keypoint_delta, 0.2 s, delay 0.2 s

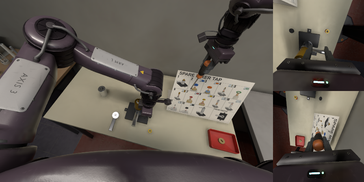R 320 352 372, 0 100 0, -2 0 100, 29. L 53 568 242, -1 100 0, -17 0 -98, 41. Base. Head 0 55. Camera 734, 0 82 57, 100 0 0

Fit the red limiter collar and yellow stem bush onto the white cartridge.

R500500500499499529500499471 L522552462542499506459499491 B500500500
